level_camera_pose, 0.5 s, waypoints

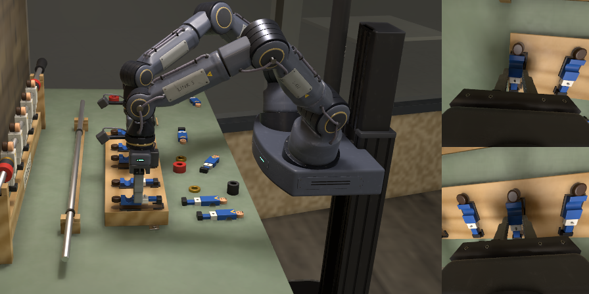R -194 705 1630, -1 100 -8, -16 8 98, 29. L -156 705 1393, -1 100 -9, -14 9 99, 29. Base. Camera 779, 2 38 93, 100 -6 0
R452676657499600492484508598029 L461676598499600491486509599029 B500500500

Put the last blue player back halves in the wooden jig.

R451676658499600492484508598000 L461676599499600491486509599000
